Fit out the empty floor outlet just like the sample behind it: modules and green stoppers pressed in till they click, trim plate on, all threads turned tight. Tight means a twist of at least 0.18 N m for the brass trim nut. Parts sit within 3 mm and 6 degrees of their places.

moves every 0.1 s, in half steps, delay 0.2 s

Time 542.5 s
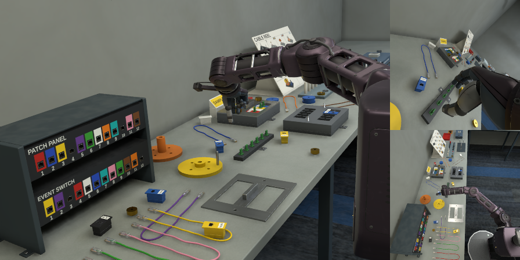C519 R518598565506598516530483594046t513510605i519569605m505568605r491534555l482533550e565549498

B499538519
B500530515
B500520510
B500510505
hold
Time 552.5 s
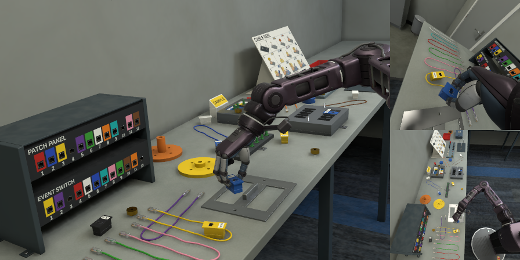C519 R516609481495600498409495459016t513525604i519553605m505553605r492536547l482535543e602555510

Rt502519493i499490497 B472442522
Rt502520493m500491496 B471440523
B471438524
Ri499489496 B471436525
B469434526
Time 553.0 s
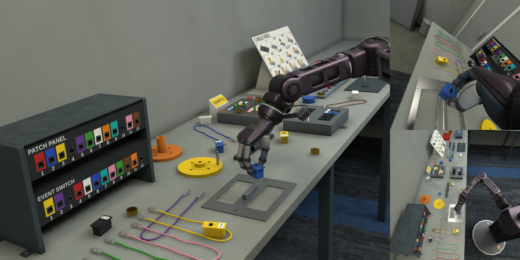C519 R531609499495600497413495452016t513525604i520553605m505553605r492536547l482535543e614555534

B469434526
B468433526
B468431526
B468431527
B468431527
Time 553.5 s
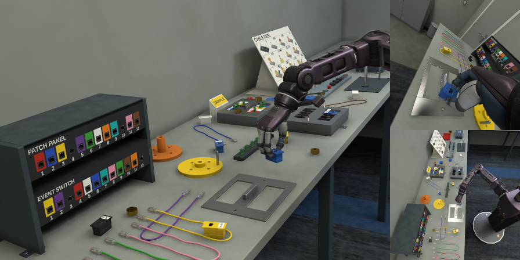C519 R545609520496600497418495444016t513525604i520553605m506553605r492536547l482535543e624555564

B468431527
B468431527
B468431527
B468432527
B468432526
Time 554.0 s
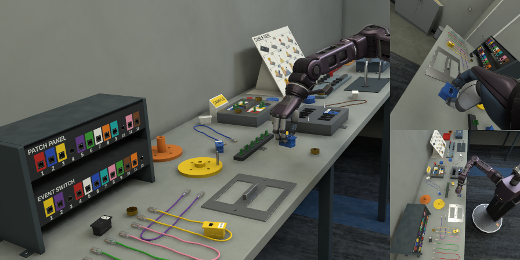C519 R557609545496600497423495436016t513525604i520553605m506553605r492536547l482535543e632555596

B469433526
B469434525
B470436525
B471438524
B472440524
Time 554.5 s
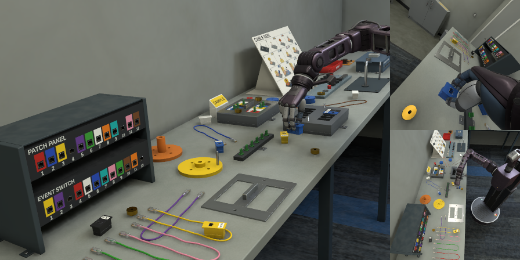C519 R567609570496600496430495429016t513525604i520553605m506553605r492536547l482535543e637555627

B473442523
B474444522
B475447520
B475448520
B476451519
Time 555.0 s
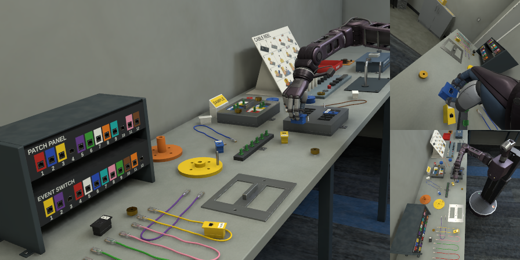C519 R574609593497600496436495423016t513525604i520553605m506553605r492536547l482535543e639555656

B478454518
B480457517
B481460516
B482464514
B484468513
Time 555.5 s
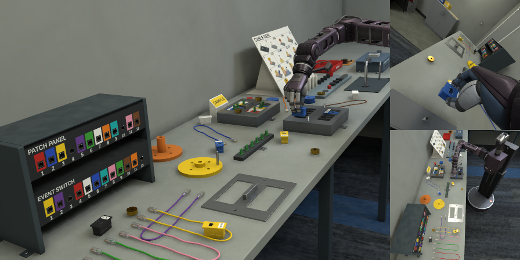C519 R579609612497600496442495419016t513525604i520553605m506553605r492536547l482535543e638555679

B486470512
B488473511
B489477508
B491481507
B492485506
